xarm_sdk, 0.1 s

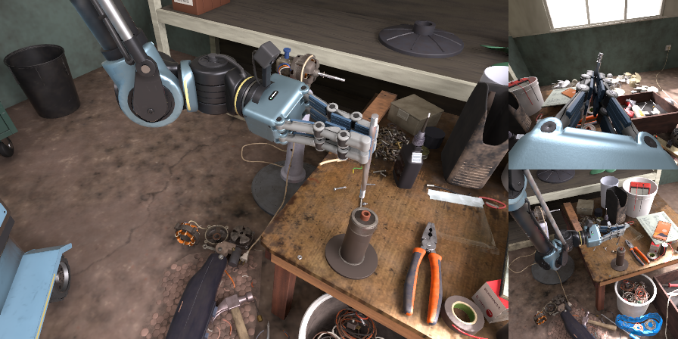R 47 -859 276, -76 -65 1, -61 71 -34, 7. Camera -251 -660 530, 72 -15 -68, -20 -98 0
arm.set_servo_cartesian([46.8, -858.7, 276.3, -88.2, -70.0, 128.6])
arm.set_gripper_position(52)

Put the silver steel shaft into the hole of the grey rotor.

arm.set_servo_cartesian([32.7, -859.1, 274.3, -88.1, -69.9, 128.5])
arm.set_gripper_position(41)
